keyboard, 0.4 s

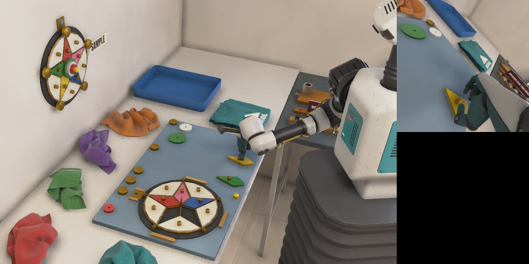R 221 1092 1491, 0 100 0, 3 0 100, 15, tips 17 26 106, 17 68 108, 6 44 74, -10 40 66, -21 39 59. Base. Camera 1938, 3 55 83, 100 -5 0

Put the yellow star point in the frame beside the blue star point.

> f5 s1 x3 thumb 0 4 0 index 1 -3 0
